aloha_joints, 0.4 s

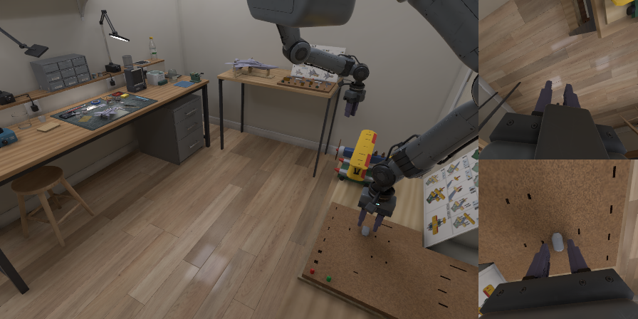R joints 16 58 -94 93 -15 -33 64, 137 -339 885, 0 0 -100, -59 81 0, 36. L joints 24 5 -10 55 -36 -76 -45, 533 199 990, 0 0 -100, -100 -5 0, 26. Torso joints 758. Base. Camera -507 -730 1534, 35 76 -55, 91 -41 1
[0.424, 0.085, -0.169, 0.958, -0.631, -1.322, -0.789, 0.27, 0.283, 1.018, -1.643, 1.626, -0.266, -0.578, 1.126, 0.38, 0.758, 0.000, 0.000, 0.000]

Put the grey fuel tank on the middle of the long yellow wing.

[0.424, 0.085, -0.168, 0.957, -0.631, -1.321, -0.789, 0.27, 0.281, 1.011, -1.642, 1.615, -0.264, -0.576, 1.125, 0.38, 0.758, 0.000, 0.000, 0.000]
